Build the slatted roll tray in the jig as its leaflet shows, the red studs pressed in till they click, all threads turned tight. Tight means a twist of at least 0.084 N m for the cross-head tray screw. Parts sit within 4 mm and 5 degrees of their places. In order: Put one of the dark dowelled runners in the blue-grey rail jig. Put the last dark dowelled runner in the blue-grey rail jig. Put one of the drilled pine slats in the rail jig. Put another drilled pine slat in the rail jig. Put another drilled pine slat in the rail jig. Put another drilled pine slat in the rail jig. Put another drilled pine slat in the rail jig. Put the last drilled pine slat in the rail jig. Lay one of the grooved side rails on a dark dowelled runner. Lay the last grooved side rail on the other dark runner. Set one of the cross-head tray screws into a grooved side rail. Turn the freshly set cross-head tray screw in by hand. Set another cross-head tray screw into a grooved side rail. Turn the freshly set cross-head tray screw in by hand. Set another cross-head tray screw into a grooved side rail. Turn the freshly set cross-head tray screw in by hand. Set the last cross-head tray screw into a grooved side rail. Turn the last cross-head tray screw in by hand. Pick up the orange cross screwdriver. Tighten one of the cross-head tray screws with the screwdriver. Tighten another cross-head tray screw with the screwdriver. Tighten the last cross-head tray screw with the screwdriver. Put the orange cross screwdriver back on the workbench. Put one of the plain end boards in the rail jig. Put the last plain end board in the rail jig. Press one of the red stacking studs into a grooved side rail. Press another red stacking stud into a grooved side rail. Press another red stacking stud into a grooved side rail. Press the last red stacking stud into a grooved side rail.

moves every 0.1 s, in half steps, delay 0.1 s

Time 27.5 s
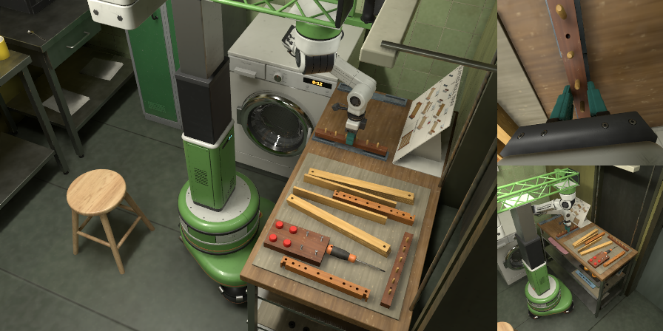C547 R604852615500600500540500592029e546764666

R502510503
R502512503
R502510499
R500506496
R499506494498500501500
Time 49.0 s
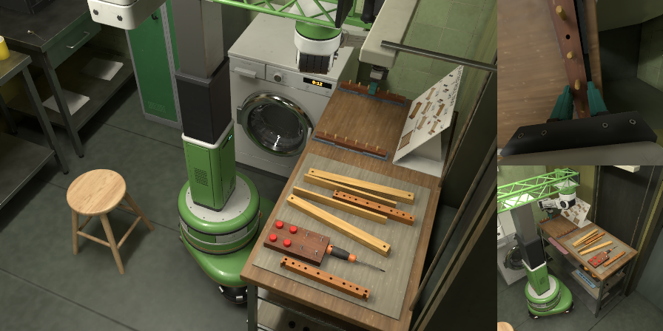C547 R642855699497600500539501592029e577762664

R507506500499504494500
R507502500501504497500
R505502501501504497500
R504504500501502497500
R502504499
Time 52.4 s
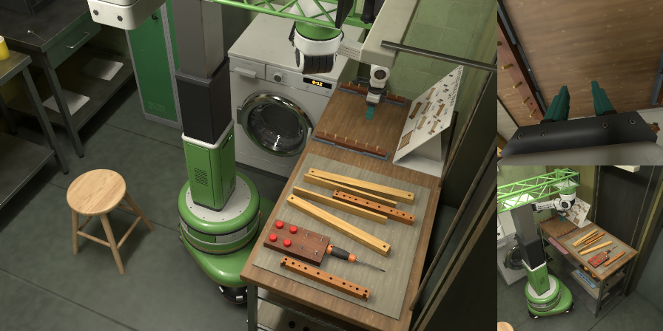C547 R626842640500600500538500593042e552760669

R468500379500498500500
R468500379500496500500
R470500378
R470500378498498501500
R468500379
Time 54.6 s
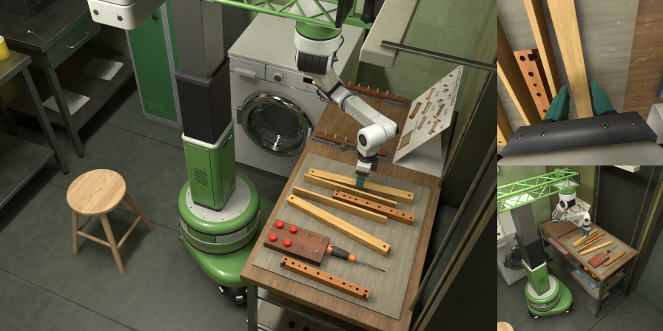C547 R605850556500600500533500594042e578797635

R500506500
R500506500
R500508500
R500506500
hold
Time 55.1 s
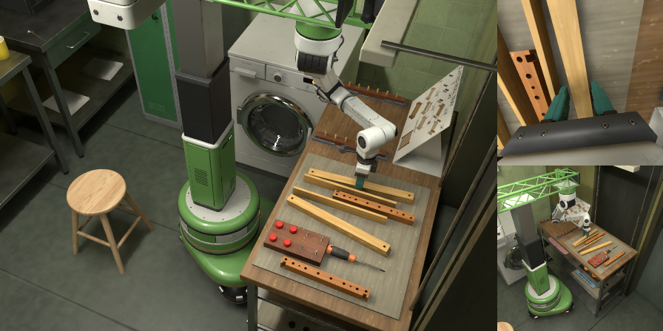C547 R604852556500600500532500595042e578797635

hold
R500500500500500500460
R500500500500500500460
R500500500500500500460
hold
R500498500500500500466
hold
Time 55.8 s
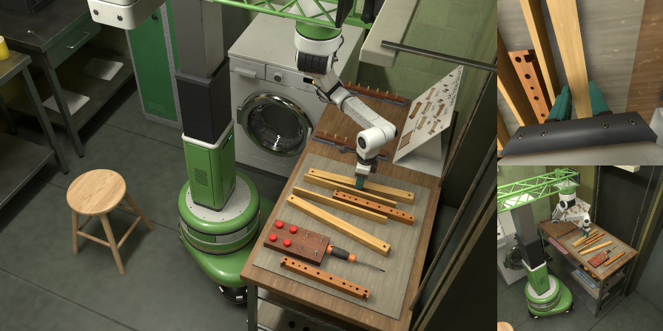C547 R604853556500600500533500595033e578797635

hold
hold
R500500500
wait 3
R498484501
R501466506500504500500
R516450530500516500500
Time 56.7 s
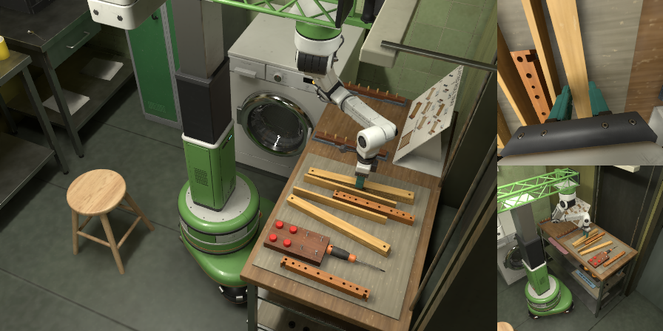C547 R604851557500600500533500594033e578797635

R530444559500532500500
R542460587500546500500e510426576
R551484605500556500500e500410586
R554498615500560500500e494400585
R555500616500564500500e495398575
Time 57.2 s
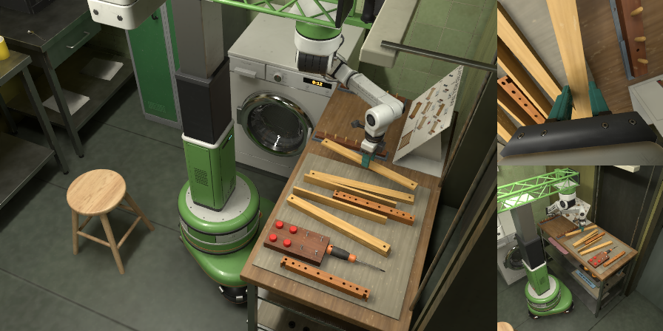C547 R614842576500600500565500576033e581782650

R555498612500564500500e494404560
R552498607500566500500
R550500603500566500500
R549500601500566500500
R550498603500566500500
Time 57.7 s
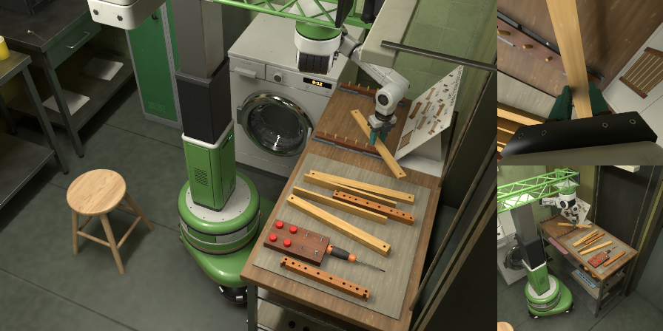C547 R628842605500600500597500526033e580758665

R553498608501566497500
R556500613501564497500
R554500615500558500500
R553504608500546500500
R545508596502532499500
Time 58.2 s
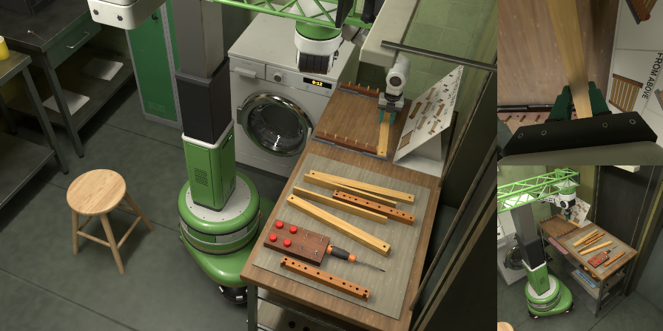C547 R642842634499600500596500471033e579745670

R531518563502518499500
R516522530
R505516509
R499506503
hold
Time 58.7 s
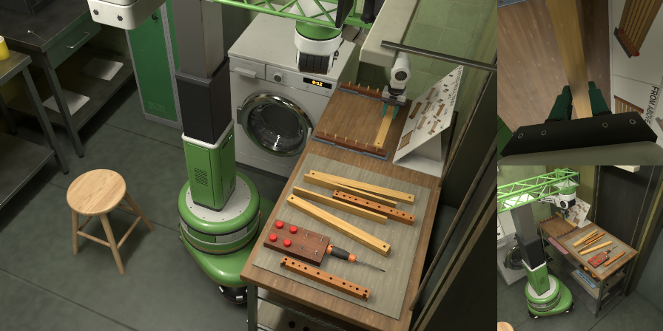C547 R648846646500600500592500460033e580747669

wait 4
R499500498
hold
hold
hold
R502502499
R502506499499502498500
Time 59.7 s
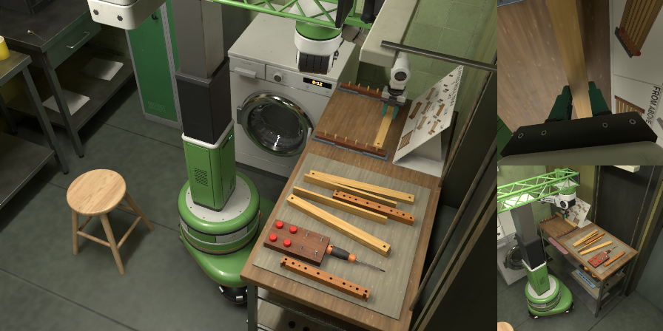C547 R648846646500600500592500460033e580747669

R502512499
R500518500500500500500
R500520500
R499520498
R500520500
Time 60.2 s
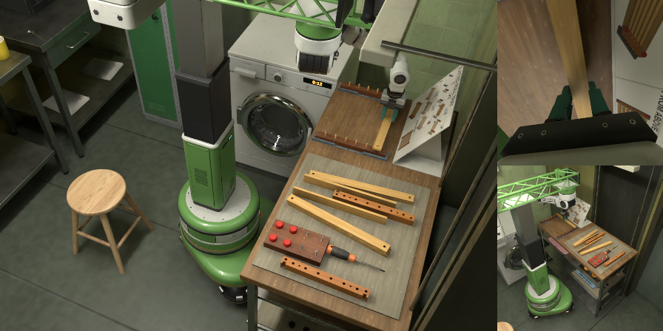C547 R648850646500600500591500460033e580750668

R500518500e507508496
R500510500e508502498
hold
R500500500
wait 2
R500500500500500500510
R500500500500500500505
hold
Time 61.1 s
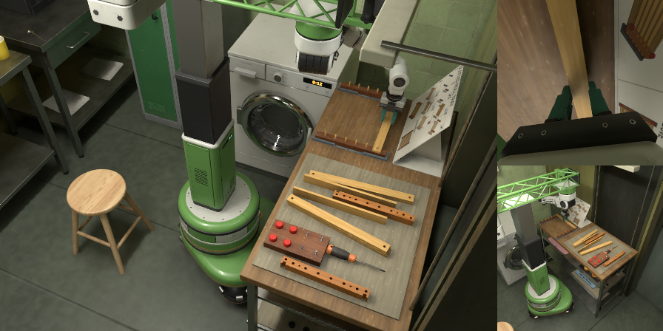C547 R648853646500600500591500460033e581752667

hold
hold
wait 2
R500498500
R500488500500500500506
R500472500
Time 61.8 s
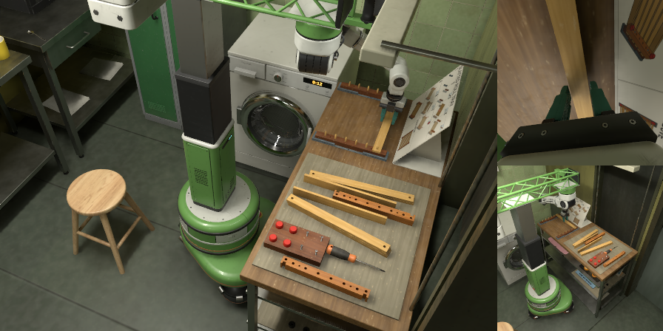C547 R648853646500600500591500460038e581752667

R491458485500492500500
R477446453500480500500
R462454420500466500500
R450476397500454500500e495494503
R445494384500444500500e504514495
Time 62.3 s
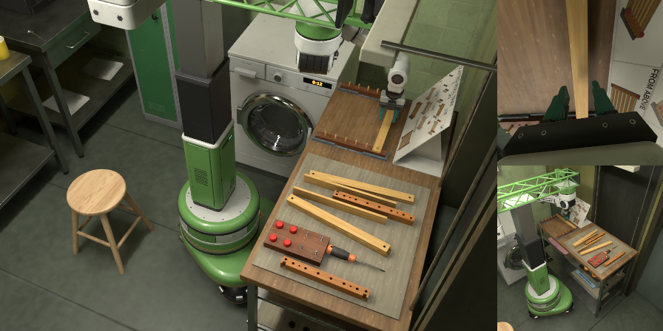C547 R643843634501600500597499477044e578746669

R443500380498436501500e507532489
R444500382498432501500
R446500386498432501500
R448500389500432500500
R447500392501430502500
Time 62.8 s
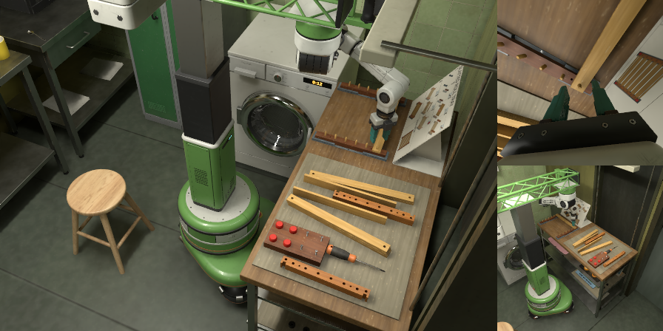C547 R628842603501600500594499534044e580755666

R446500390499430503500
R446500385498432501500
R444500382500434500500
R443500380500438500500
R448510389500446500500
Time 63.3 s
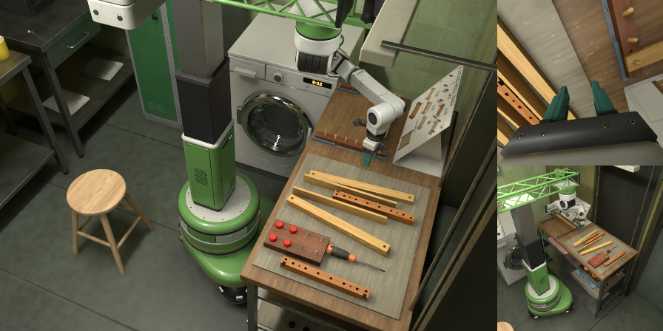C547 R614843573501600500557500582044e582778653

R456530405501458502500e494584415
R468542435501472502500
R484542470
R496532493
hold
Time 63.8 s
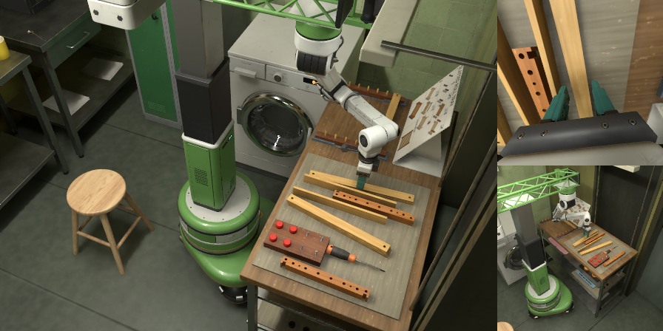C547 R605851556500600501533499594044e581796635

hold
hold
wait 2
R498506501
R498512501
R500510500
